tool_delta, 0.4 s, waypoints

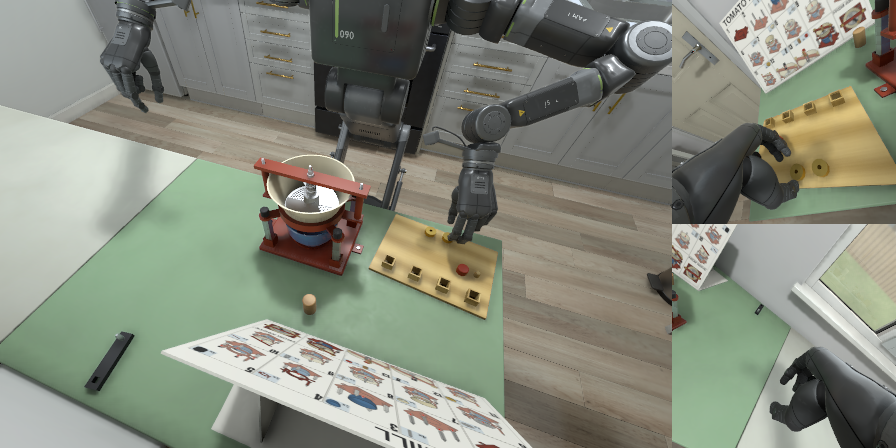R -386 331 613, 0 100 0, -33 0 -94, 16, tips 15 25 124, 15 69 125, 7 44 74, -10 40 66, -21 39 60. L 280 509 426, 0 100 0, 8 0 100, 35, tips 15 -22 124, 24 -72 125, 6 -72 125, -10 -40 66, -21 -39 59. Base. Camera 562, 2 76 65, 100 -3 0

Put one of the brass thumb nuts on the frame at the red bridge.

R500500500500500500501t500500500i500500500m500500500r500500500l500500500 L503499531500500499501t500500500i500500500m500500500r500500501l500500500 B500500500
